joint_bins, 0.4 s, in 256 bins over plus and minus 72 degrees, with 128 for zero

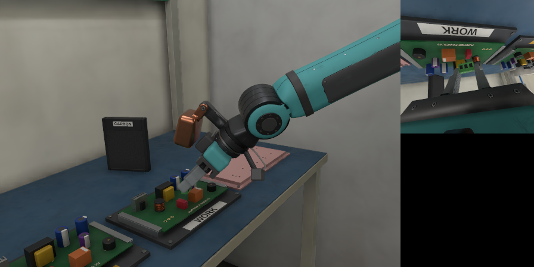R joints -17 -4 120 -21 21 27, 712 167 81, 71 8 -70, -12 99 -1, 32. Camera 420 795 391, 36 -89 -28, -93 -37 -4

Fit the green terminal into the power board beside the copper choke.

114 136 121 93 151 188 60
